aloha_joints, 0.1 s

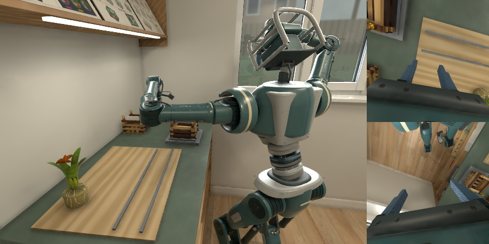R joints 160 39 -112 98 -35 109 -123, 301 -183 458, 0 0 -100, 0 100 0, 110. L joints 94 77 -80 99 -87 103 -98, 418 432 193, 1 0 -100, -86 51 -1, 52. Torso joints 384. Base. Camera -571 704 550, 86 -37 -34, -40 -91 -2
[1.643, 1.337, -1.396, 1.725, -1.519, 1.804, -1.714, 0.47, 2.797, 0.686, -1.955, 1.707, -0.603, 1.901, -2.140, 1.00, 0.384, 0.000, 0.000, 0.000]

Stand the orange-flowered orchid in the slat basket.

[1.643, 1.337, -1.395, 1.726, -1.519, 1.806, -1.712, 0.47, 2.798, 0.688, -1.954, 1.709, -0.603, 1.900, -2.140, 1.00, 0.384, -0.001, -0.002, 0.048]
